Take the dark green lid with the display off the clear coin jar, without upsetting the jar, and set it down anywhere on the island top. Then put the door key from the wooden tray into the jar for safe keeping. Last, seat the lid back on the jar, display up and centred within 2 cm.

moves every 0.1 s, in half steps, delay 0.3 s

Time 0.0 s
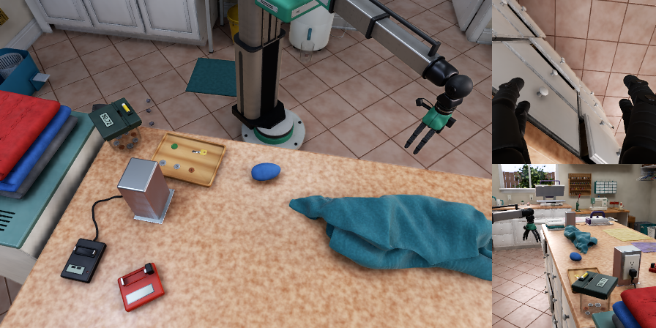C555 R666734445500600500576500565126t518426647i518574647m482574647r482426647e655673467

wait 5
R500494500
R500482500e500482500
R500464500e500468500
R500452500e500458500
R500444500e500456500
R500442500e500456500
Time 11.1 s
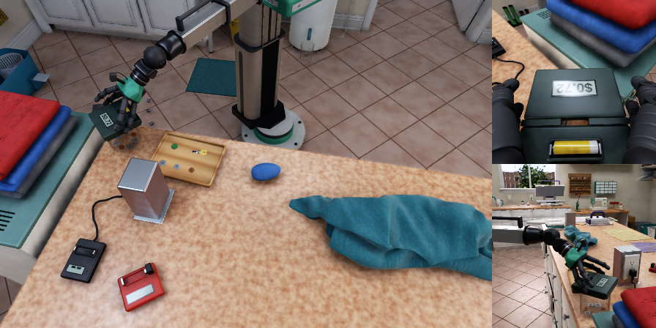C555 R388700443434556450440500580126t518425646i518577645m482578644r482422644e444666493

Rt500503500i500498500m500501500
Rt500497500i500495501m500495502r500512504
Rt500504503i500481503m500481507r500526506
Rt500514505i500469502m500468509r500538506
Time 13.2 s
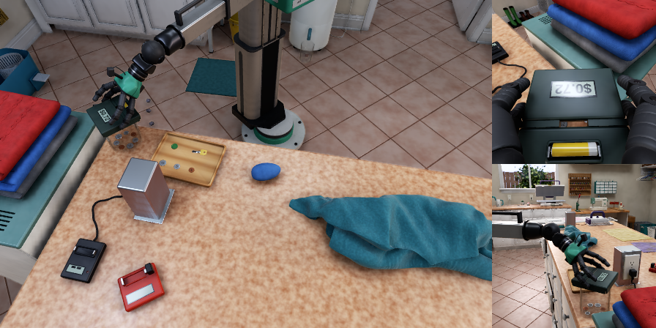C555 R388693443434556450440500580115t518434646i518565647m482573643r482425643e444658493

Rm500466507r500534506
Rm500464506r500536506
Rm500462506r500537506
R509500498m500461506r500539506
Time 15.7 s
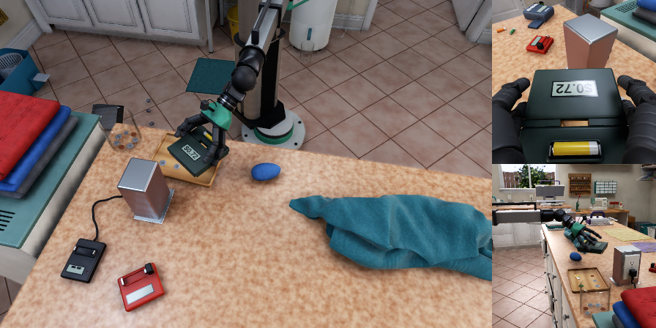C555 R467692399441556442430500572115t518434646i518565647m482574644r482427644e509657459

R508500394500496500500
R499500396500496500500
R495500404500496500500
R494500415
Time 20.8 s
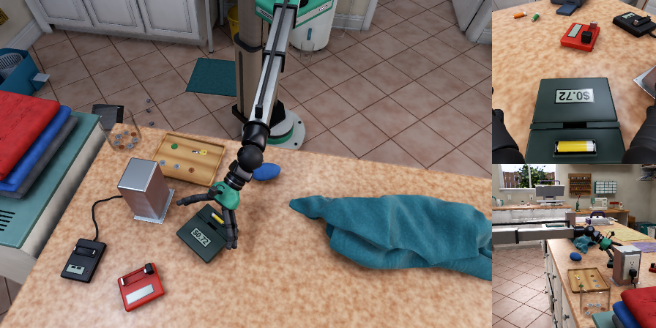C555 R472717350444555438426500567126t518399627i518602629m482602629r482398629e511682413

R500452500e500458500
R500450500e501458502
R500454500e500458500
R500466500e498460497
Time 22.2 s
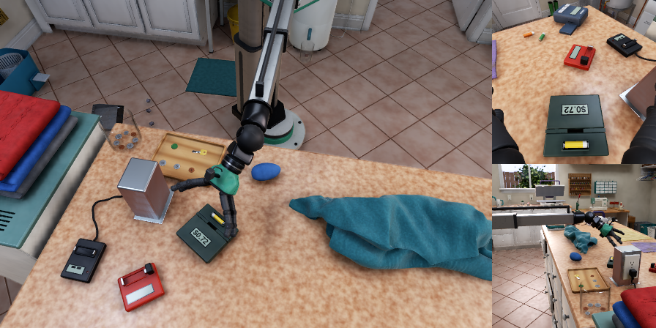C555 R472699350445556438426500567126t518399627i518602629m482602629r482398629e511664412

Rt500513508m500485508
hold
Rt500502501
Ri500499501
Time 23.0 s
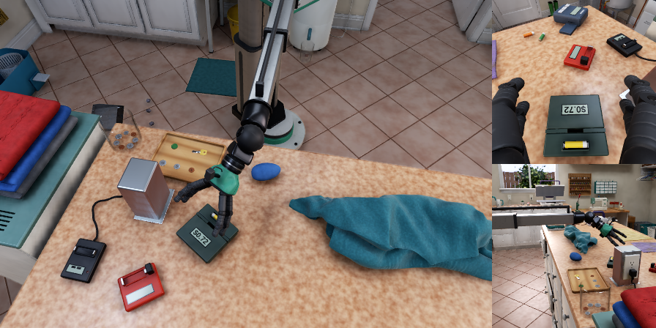C555 R472699350445556438425500567126t518427647i518574646m482574646r482426646e511664413

R488500546530480532500t500506500i500489500m500489500r500512500
R487500554538476539500t500505500i500489500m500489500r500512500
R486500560542474540500t500505500i500489500m500489500r500511500
R486500562544472539500t500507500i500489497m500489497r500512495
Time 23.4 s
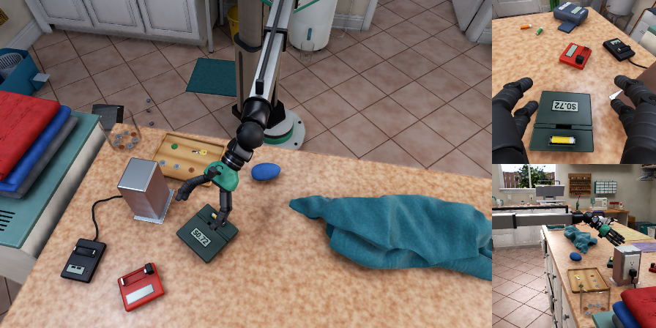C555 R471699356442556441421481559103t518440647i518559647m482559647r482442647e511664418

R484500564547472540500t500508500i500488493m500489493r500512491
R484500561547474540500t500509500i500487487m500488487r500513485
R486500560547474537500t500509497i500488487m500488487r500511488
R484500561549472535500t500509494i500490491m500489491r500510493
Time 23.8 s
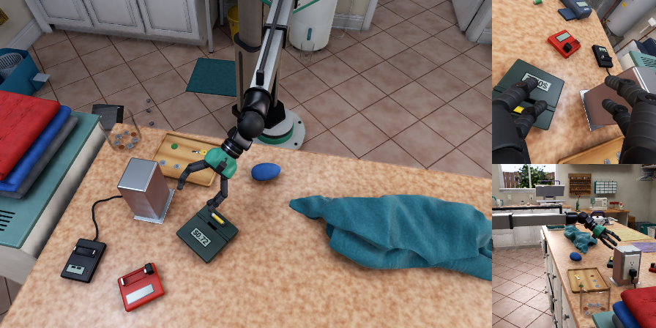C555 R468699368437556446423446534084t518446647i518547646m482547646r482455646e511664425

R483502562550472534500t500509490i500490496m500489496r500510498
R484504561552472530500t500512486i500491498m500491498r500512499
R484510561552472527500t500511489i500489499m500492499r500506499
R484516561556472522500t500509494i500494499m500494499r500505499
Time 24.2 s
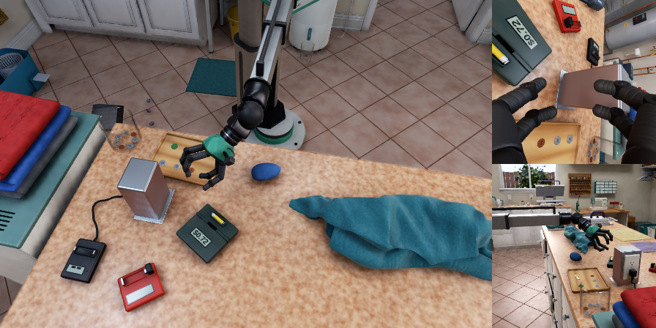C555 R464699381432556453439421494056t518458644i518530632m482531632r482470631e511664435

R483524559558472515500t500506499i500495500m500495500r500504500
R482532558557468508500t500505500m500496500
R484540556557466501500t500506500
R484544556556466494500t500507500
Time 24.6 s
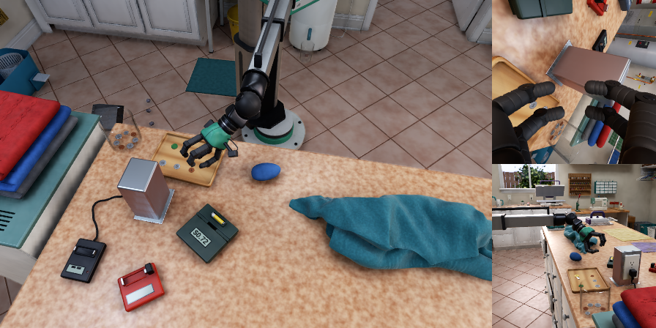C555 R460702397430561463464425445030t518473630i518519630m482520630r482480630e509664445

R484548554554464488500t500506500
R484550551551462480500t500501499i500498499m500498499r500502499
R483550549547462473500t500502498i500494497m500494497r500506497
R483546546542460466500t500501500i500500501m500501500r500499500
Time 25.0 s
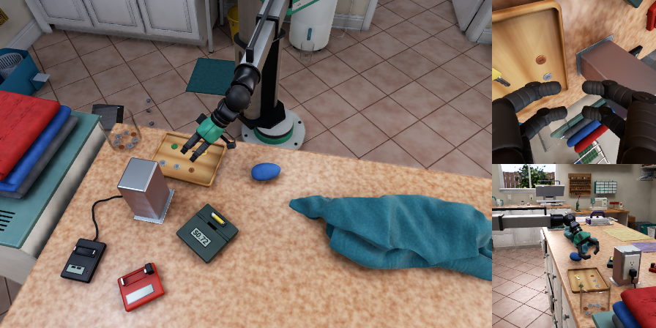C555 R457711410439575475482456412021t518480631i518517631m482517630r482483631e500664450

R484538544535460464500i500502501m500502501r500498501
R486528537528464465500
R488520530522470470500
R490512523513480477500
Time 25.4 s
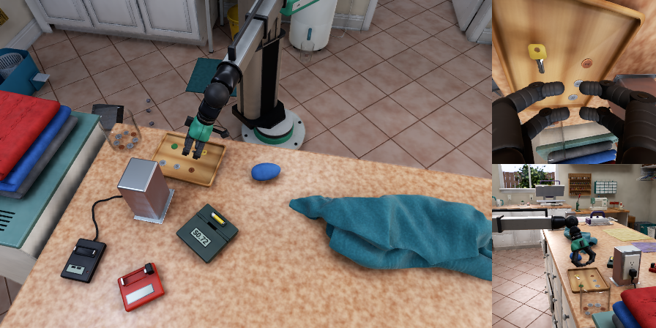C555 R455721421464592488505489401016t518483630i518515630m482515629r482486629e483664452

R496504514507488487500
R498502507503494495500
hold
hold
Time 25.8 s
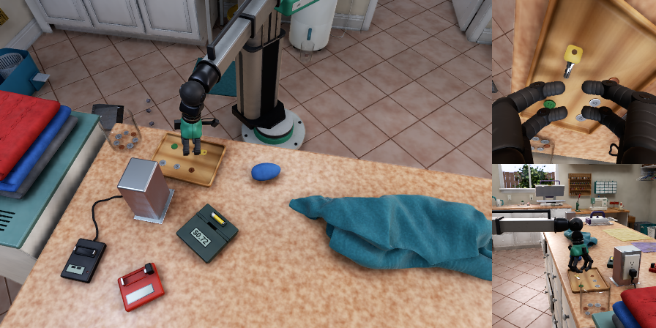C555 R453725427484599495523499403019t518483630i518517631m482517630r482483630e473664453

hold
R499502498
R499514498e499514498
R500532500e499530498
R500542500e499542498
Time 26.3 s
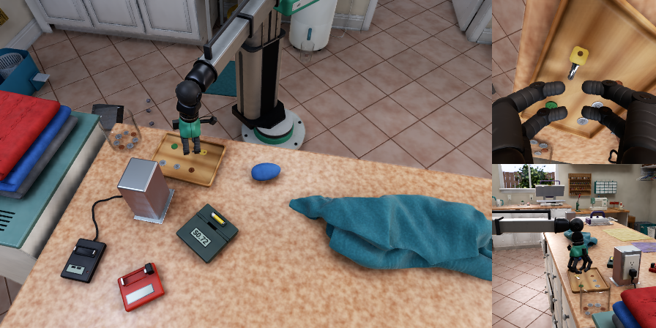C555 R453725428486599496525500403019t518483630i518517631m482517630r482483630e471665453

R500542500e499542498
R500532500e499532498
hold
hold
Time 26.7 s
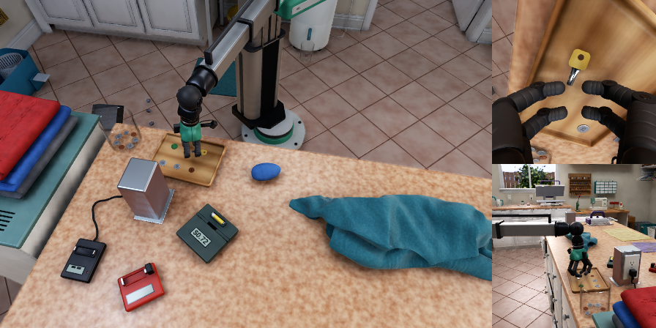C555 R453732428486599496525500403019t518483630i518517631m482517630r482483630e471673453

Ri500500501
Rt500500501
hold
Rt500504501i500497501m500496500r500504500
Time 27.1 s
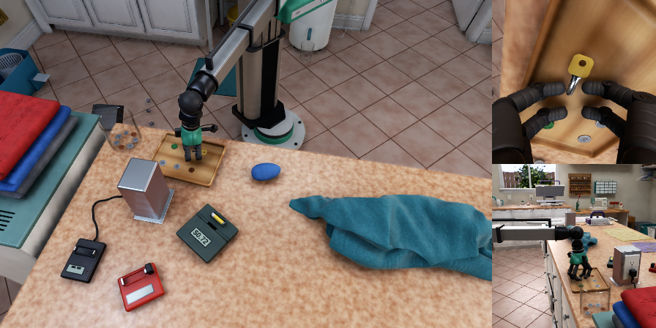C555 R453735428486599496525500403018t518483630i518517630m482517630r482483630e471674453

Rt500505500i500496500m500495500r500505500
Ri500495500
Rt500503500i500495500m500495500r500505500
Rt500503500i500496500m500495500r500505500
Ri500496500m500495500r500505500
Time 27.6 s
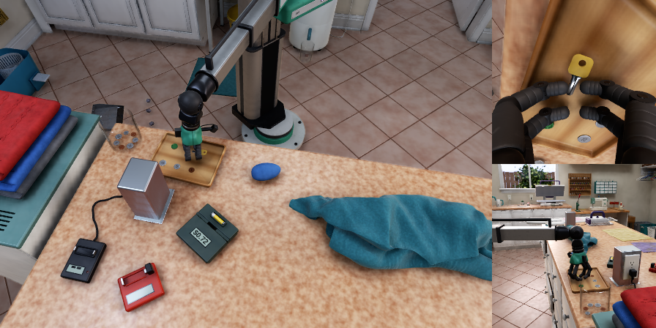C555 R453735428486599496525500403010t518488630i518513630m482513630r482487630e471674453

Rt500503500i500496500m500495500r500505500
Rt500499500i500500501m500498500r500502500
Rt500501499i500497498m500498498r500502498
Rt500502498i500495497m500496497r500504497
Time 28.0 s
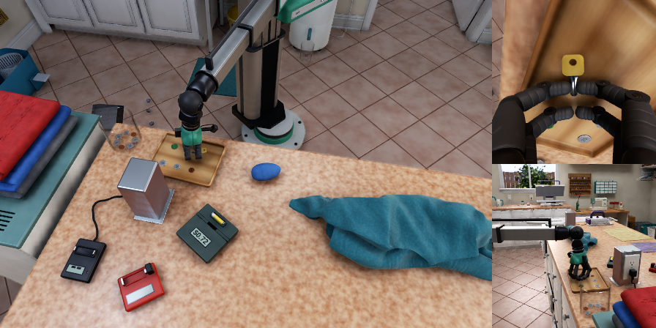C555 R453735428486599496525500403004t518490630i518510630m482508631r482492631e471674453

hold
Rt500503499i500495498m500496498r500504498
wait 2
R500496500
R500484500e499484498
R500468500e499468498
R500452500e502460499
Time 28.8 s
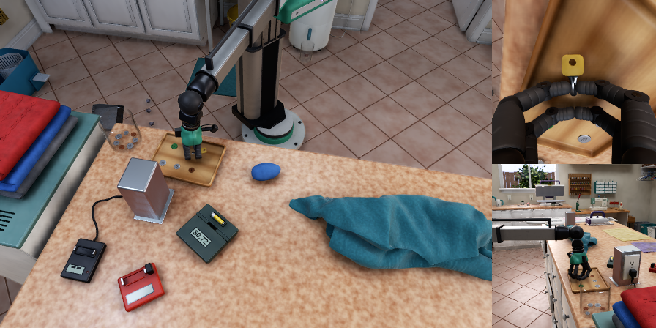C555 R453735428486599496525500403004t518490630i518510630m482506630r482494630e471674453

R500444500e503456500
R500444500e502456499
R500444500e500456500
R500448500e499456498
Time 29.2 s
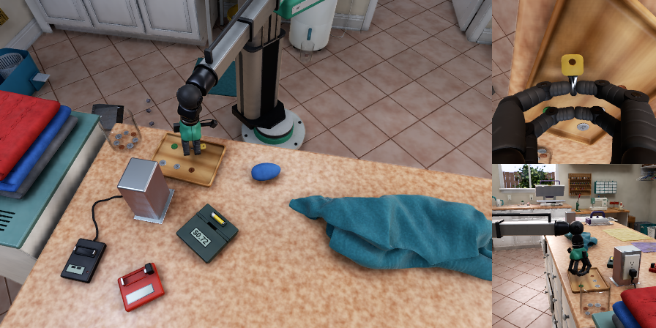C555 R453727428486599496525500403004t518490630i518509631m482506630r482494630e472666453

R500458500e496458498
R500476500e496476498
hold
hold
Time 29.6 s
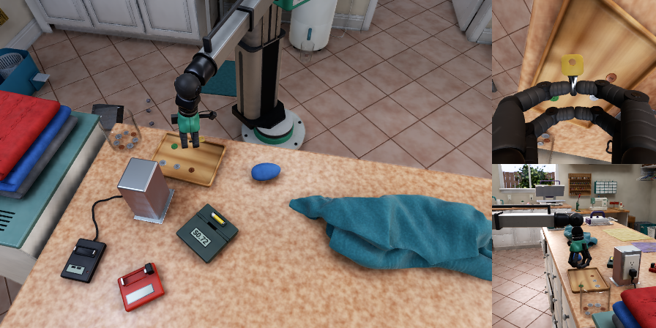C555 R453717428486599496525500403004t518490630i518509631m482506630r482494630e472656453

R493500501500500503500
R485496504499500508500
R477494506496498514500
R468490508493498521500
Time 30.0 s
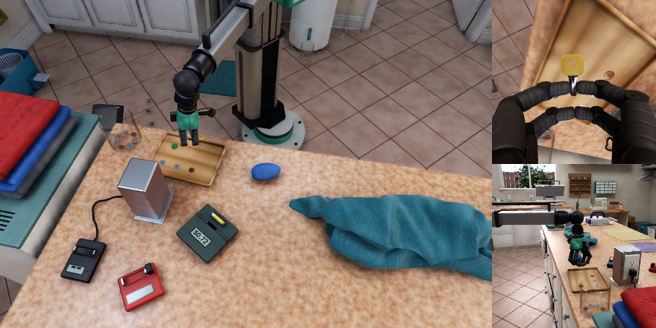C555 R453716428486599496525500403004t518490630i518509631m482506630r482494630e471655453

R456486509491498527500
R450480511491498530500
R444474514491498533500
R442470513491498533500
